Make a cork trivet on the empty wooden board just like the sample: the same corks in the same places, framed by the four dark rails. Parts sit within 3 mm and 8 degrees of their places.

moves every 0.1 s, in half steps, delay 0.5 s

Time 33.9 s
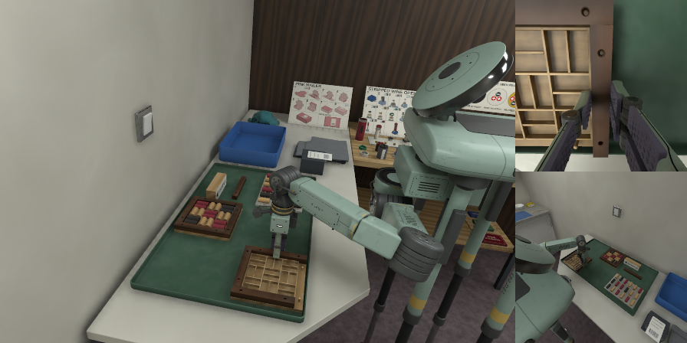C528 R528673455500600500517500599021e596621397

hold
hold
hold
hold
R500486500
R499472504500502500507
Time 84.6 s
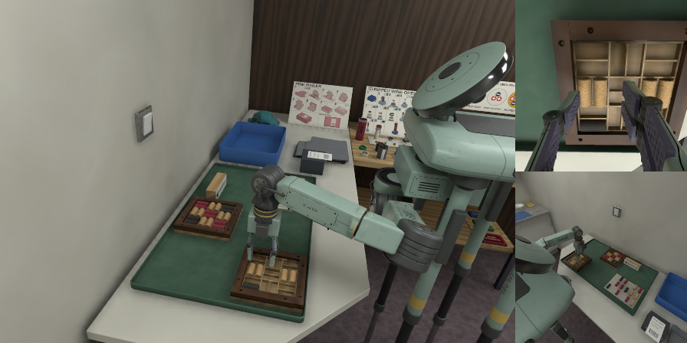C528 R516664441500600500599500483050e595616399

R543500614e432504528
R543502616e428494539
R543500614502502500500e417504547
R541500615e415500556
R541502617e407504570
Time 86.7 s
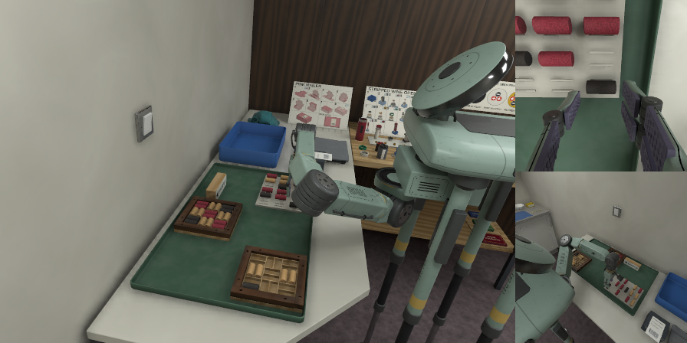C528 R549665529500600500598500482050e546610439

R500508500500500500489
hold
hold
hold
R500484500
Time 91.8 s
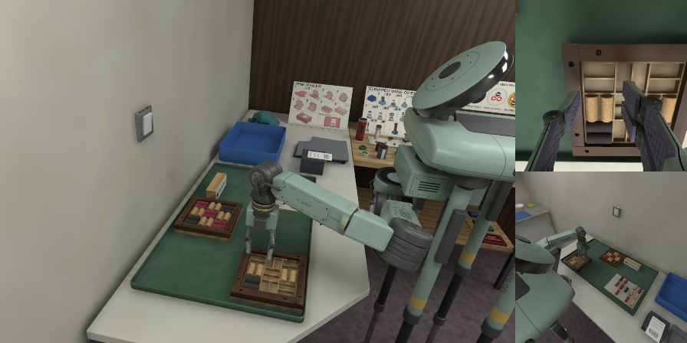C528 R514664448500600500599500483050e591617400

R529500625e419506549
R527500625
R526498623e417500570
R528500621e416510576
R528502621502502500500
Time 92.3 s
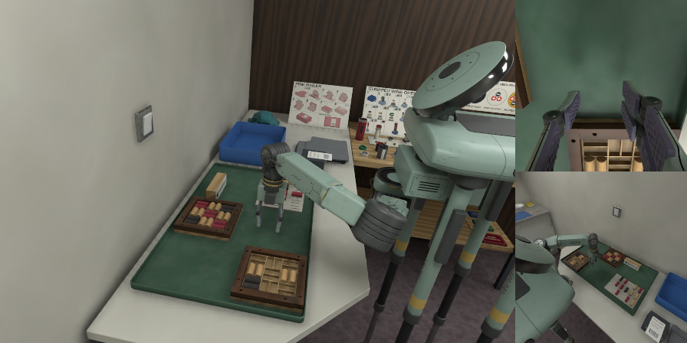C528 R522664481500600499599500483050e578610408

R525500619e429500592
R524500613e431516594
R522504602e447508589
R518506576e468498569
R513506552
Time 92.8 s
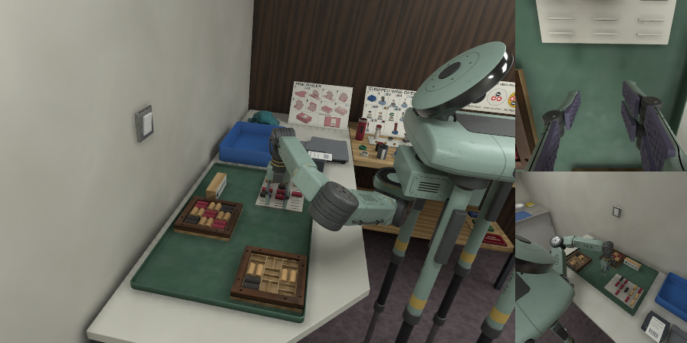C528 R529664514500600499599500483050e555611426

R505504528
R500502510
hold
hold
hold
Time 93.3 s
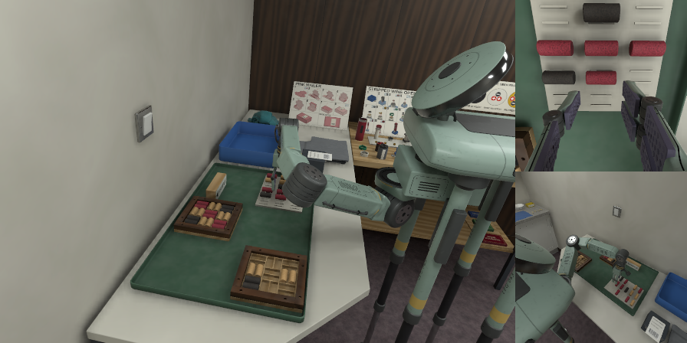C528 R535665540500600499598500482050e540611449

R500516500
R500530500
R500534500
R502528500
R500516500
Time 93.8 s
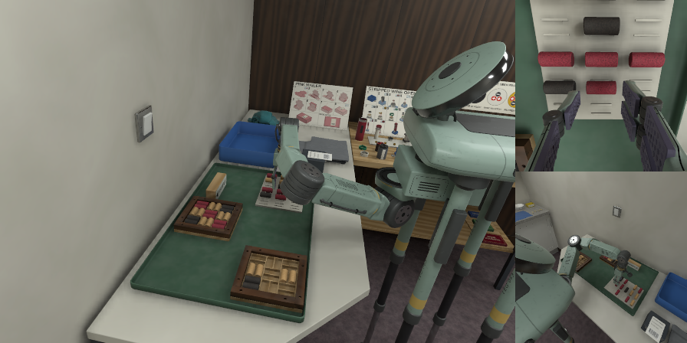C528 R535665542500600500598500482050e539611453

R500508500500500500489
hold
hold
hold
hold
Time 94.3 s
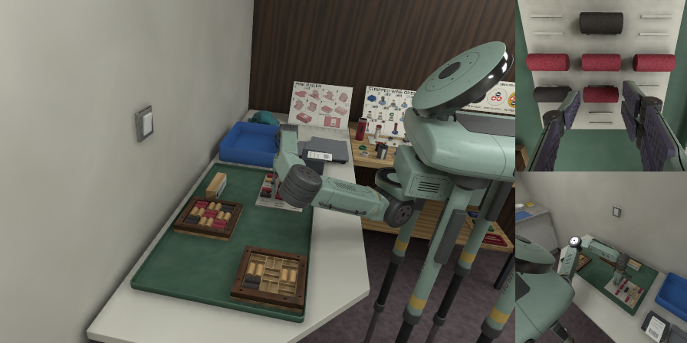C528 R536672542500600500598500482050e538613452

hold
R500484500
R499466496
R494452481
R489448461
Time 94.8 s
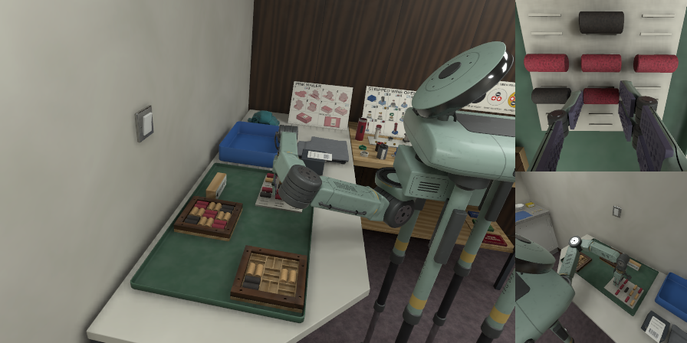C528 R536673543500600500598500482043e538614452

R481458428
R476476399
R473492383
R472498377
R471500381
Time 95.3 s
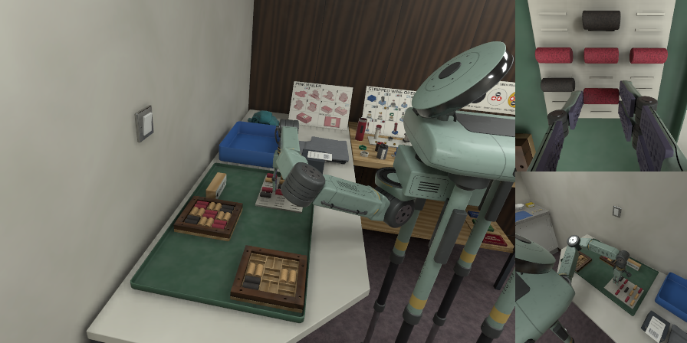C528 R535665540500600500598500482043e539611451

R470500379
R472502379e576506427
R472502379498498500500e582496435
R473500383e572506446
R471500381e573498454
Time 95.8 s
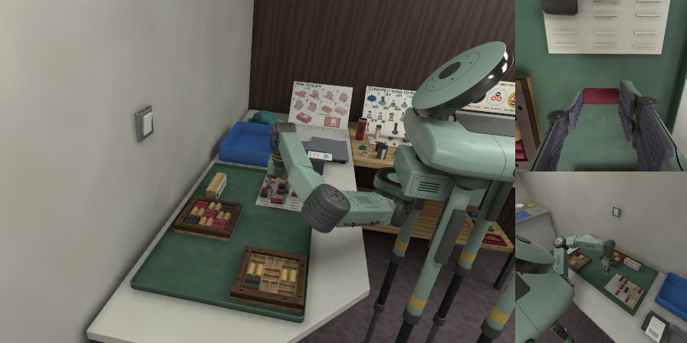C528 R528660512500600501598500482043e551614428

R470502379e575488462
R473500381e563498468
R474502389e546512475
R477506405
R481510428
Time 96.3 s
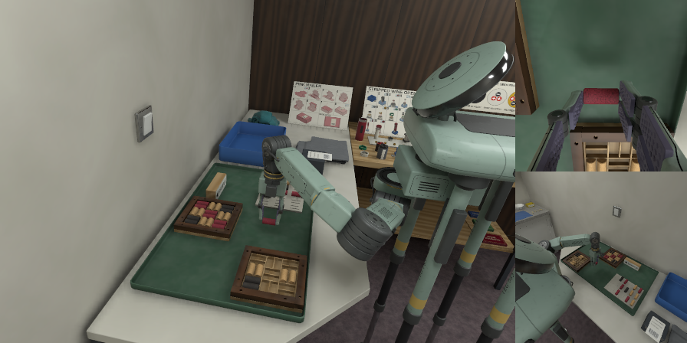C528 R521660480500600501599500483043e571618409

R487510448e519496494
R493508473e512486500
hold
hold
hold
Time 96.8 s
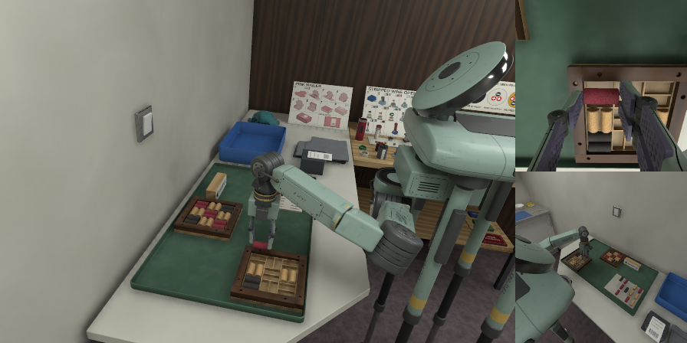C528 R514661451500600501599500483043e586620401

R500516500
R500532500
R500538500
R500530500
R500522500
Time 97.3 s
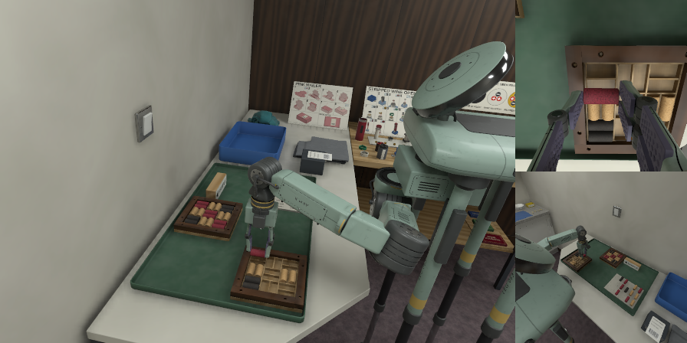C528 R513663446500600500599500483043e589619400

R500514500500500500510
R500506500500500500507
hold
hold
hold
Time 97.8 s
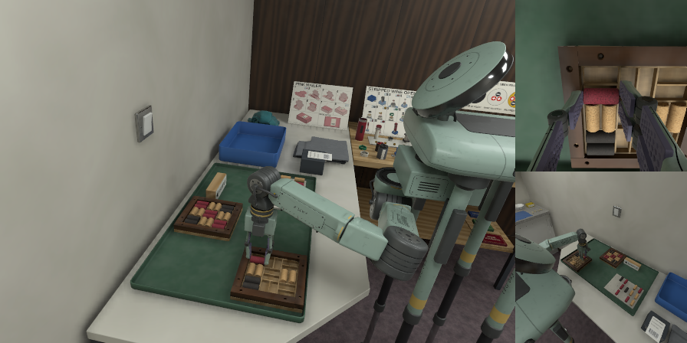C528 R513670446500600500599500483043e589622399

hold
R500488500
R501476506
R507468529
R513470559
R521480594
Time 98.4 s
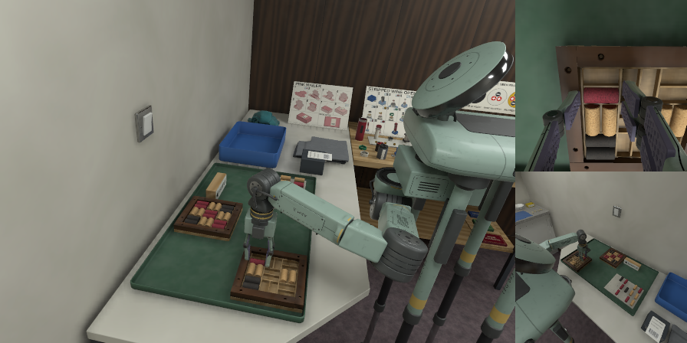C528 R513671446500600500599500483050e589623399

R527490619
R529498627
R529500629
R529500629
R532500630
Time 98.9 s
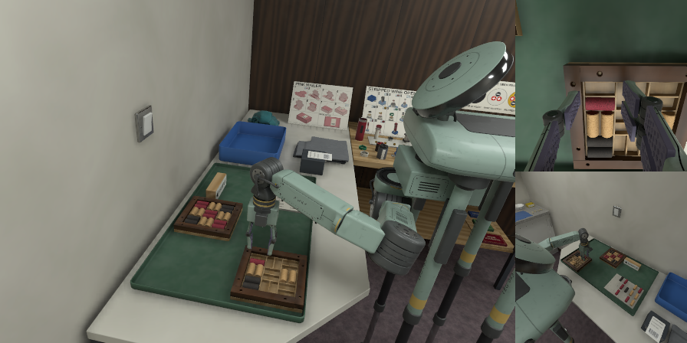C528 R515665454500600500599500483050e587619401

R531500627e420496563
R529500627e415506570
R529502629
R529500629502502500500e421500593
R529500627e422514599
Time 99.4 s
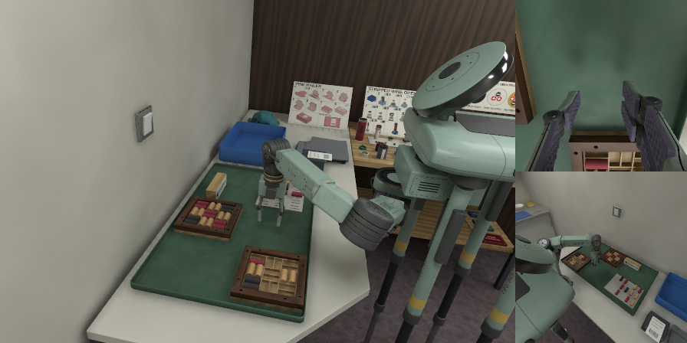C528 R523664489500600499599500483050e572612411

R529502627e434504607
R527502617
R525502605
R518504580e469510577
R512506557e471530556
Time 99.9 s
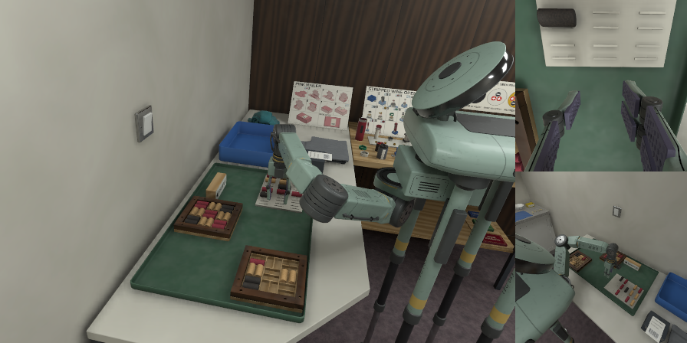C528 R531664523500600499598500482050e550610432

R506506531e481528530
hold
hold
hold
hold
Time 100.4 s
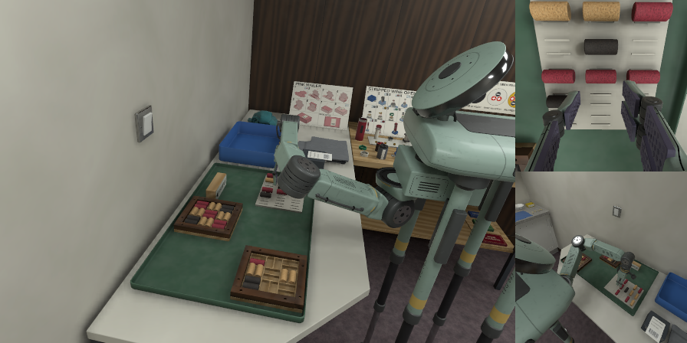C528 R537665550500600499598500482050e537610459

hold
R500514500
R500530500
R500534500
R500528500
R500518500
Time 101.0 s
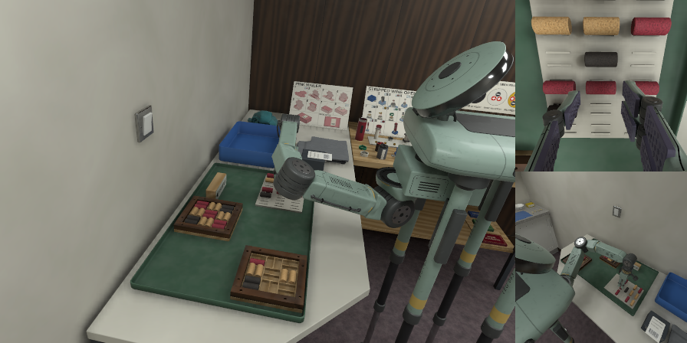C528 R537665553500600500598500482050e535613463

R500510500500500500489
hold
hold
R500498500
hold
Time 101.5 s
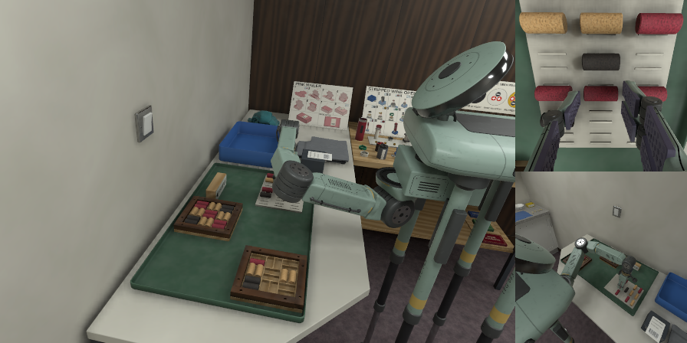C528 R537672553500600500598500482050e534616463

hold
hold
hold
hold
R500484500
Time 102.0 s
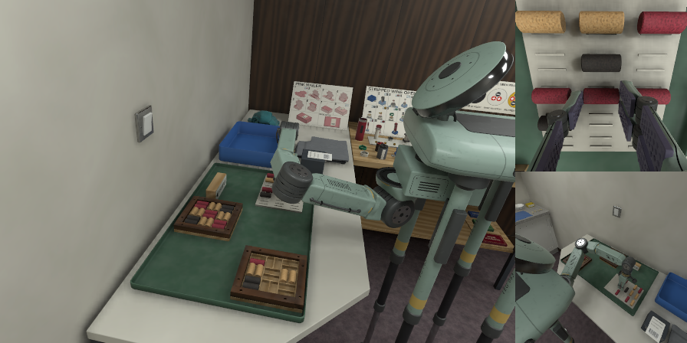C528 R537673553500600500598500482043e534617463

R499468496
R494452481
R489446459
R482458424
R475476393
R471492375
R472500375
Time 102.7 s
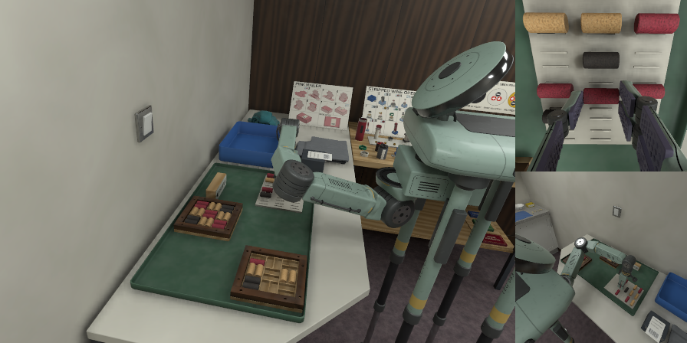C528 R537668552500600500598500482043e534615462

R470502377
R470500375e569510406
R471500375e580496413
R471500375498498500500e578504423
R469502373e585494430
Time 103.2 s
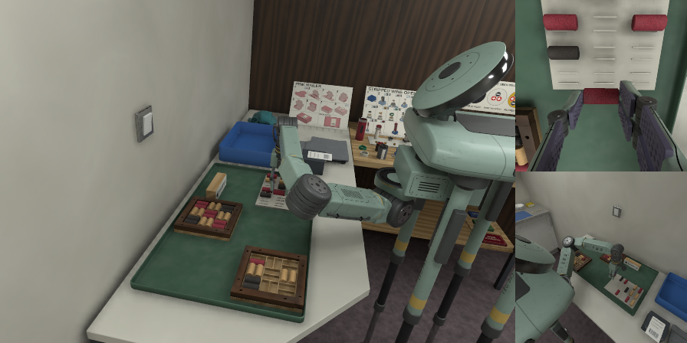C528 R531660527500600501598500482043e542615441

R470502377e583492442
R472500379e573504452
R471502375e574494460
R474502387e564490470
R476504401e549500477
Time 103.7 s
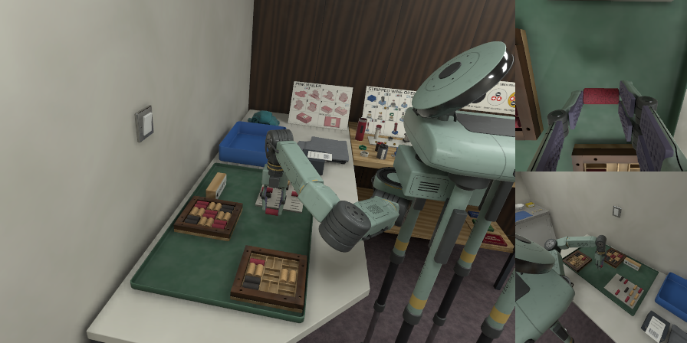C528 R524660493500600501599500483043e561618416

R480508424
R487512448
R493508473
R498504490
R500500500
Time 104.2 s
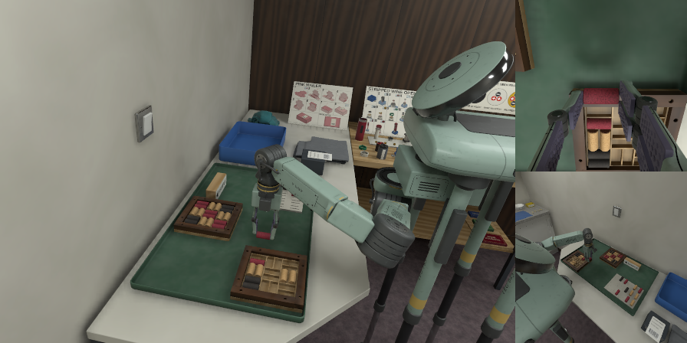C528 R516661461500600501599500483043e582617404

hold
R500502502
R500516500
R500532500
R500536500
R500530500
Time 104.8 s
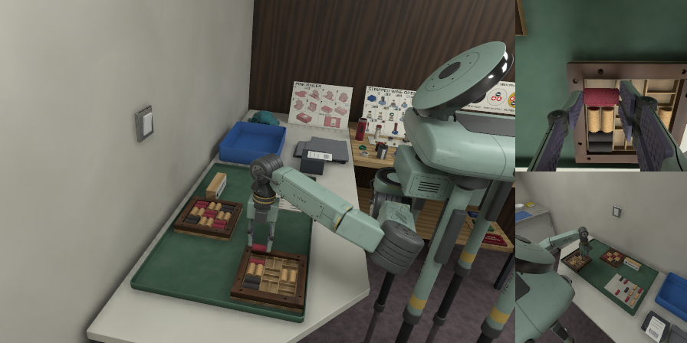C528 R514663452500600500599500483043e587619401

R500522500
R500514500500500500510
R500506500500500500507
hold
hold
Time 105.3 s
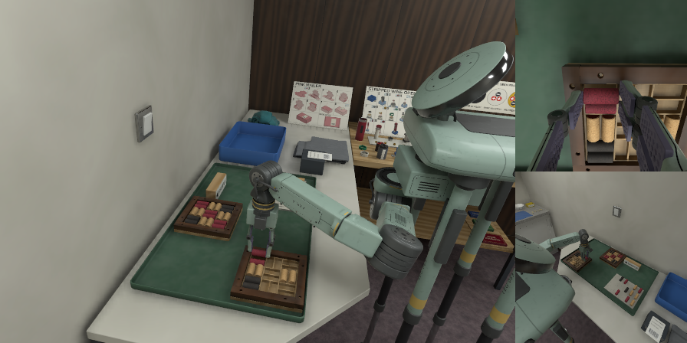C528 R514669452500600500599500483043e587622400

hold
hold
R500488500
R501476504
R511470526
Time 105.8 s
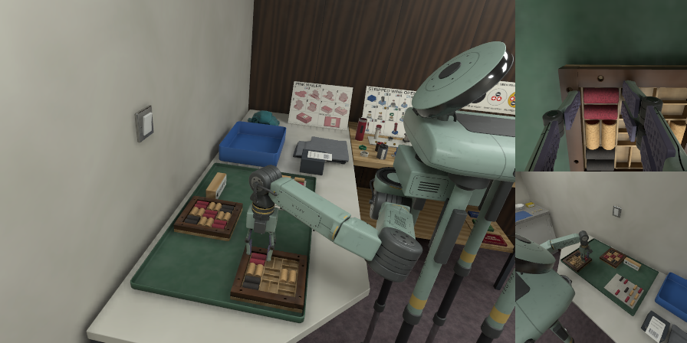C528 R514671452500600500599500483050e587624400

R522470555
R534478585
R542490608
R545498616
R545500616
R548500617
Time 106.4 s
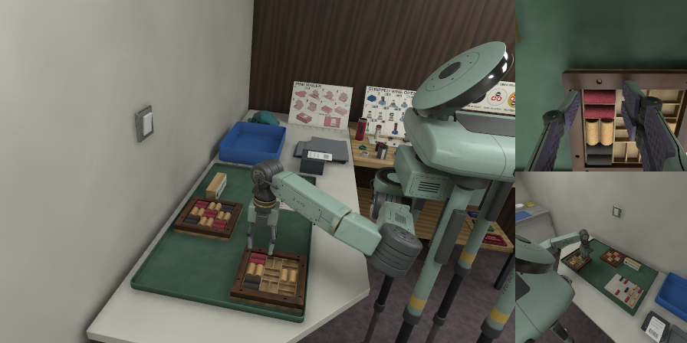C528 R515666455500600500599500483050e586621401

R547500615
R548500619e423490560
R546500620e417498570
R546502618e415502582
R546500618502502500500e415508591
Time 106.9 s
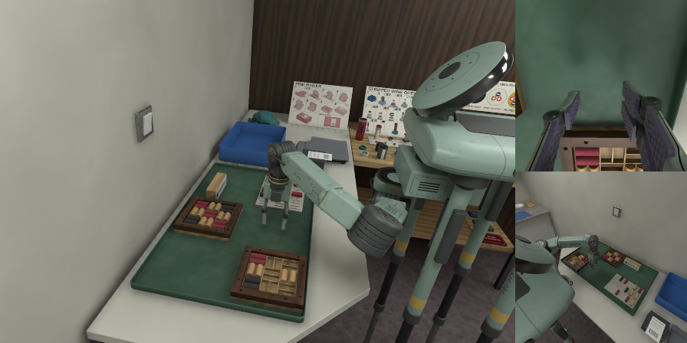C528 R527664485500600499599500483050e576614408

R546500618e425498601
R546502618e430500610
R544502608e440510608
R537502595e456504597
R530504576
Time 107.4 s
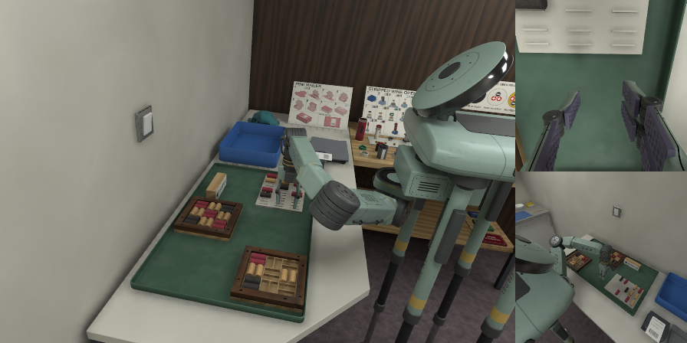C528 R539664516500600499599500483050e556610426

R519506551
R509504527
hold
R500500500
hold
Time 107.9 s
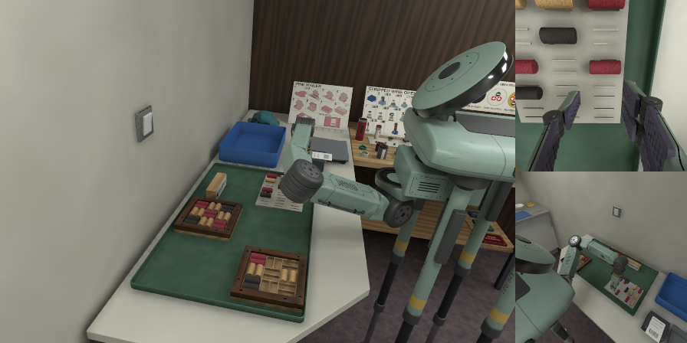C528 R551665545500600499598500482050e539610454

hold
hold
R500516500
R500530500
R500532500
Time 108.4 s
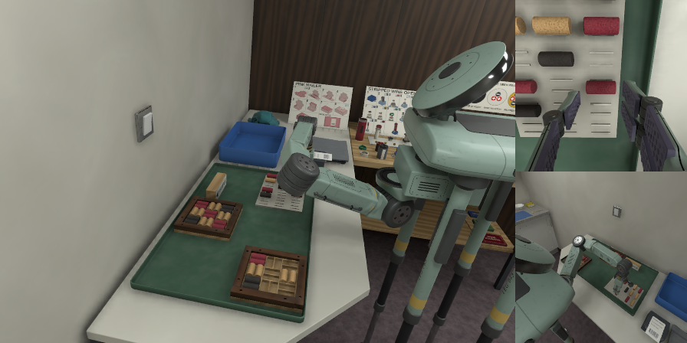C528 R553665550500600500598500482050e537609461

R500528500
R500518500
R500510500500500500489
hold
R500500500
hold
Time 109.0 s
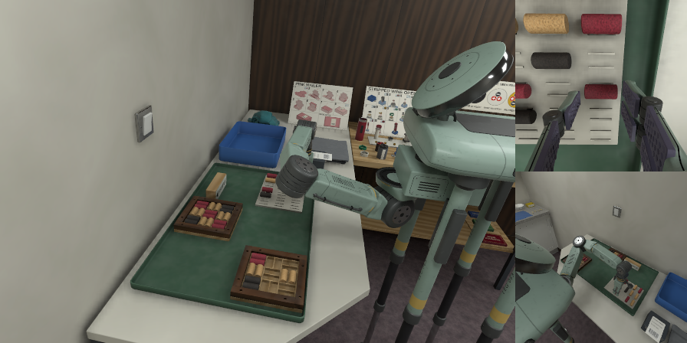C528 R553670550500600500598500482050e536611461

R500498500
hold
hold
R500484500
R500468498
